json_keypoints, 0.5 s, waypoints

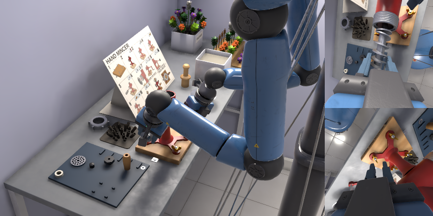R 329 -102 95, 37 10 -92, 58 75 31, 23. L 395 96 158, 34 -36 -87, -93 0 -36, 42. Base. Camera -40 945 901, 34 -76 -55, -91 -42 1
{"right": {"points": [284.5, -113.7, 205.6, 316.2, -118.1, 87.9, 341.0, -85.7, 101.2]}, "left": {"points": [354.4, 139.3, 262.5, 365.8, 95.8, 147.0, 423.9, 95.7, 169.6]}, "base": [0.0, 0.0, 0.000]}

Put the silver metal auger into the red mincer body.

{"right": {"points": [284.3, -113.7, 205.6, 316.0, -118.1, 88.0, 340.8, -85.7, 101.3]}, "left": {"points": [352.7, 136.2, 264.1, 369.9, 90.9, 151.3, 418.5, 91.1, 170.7]}, "base": [0.0, 0.1, 0.000]}
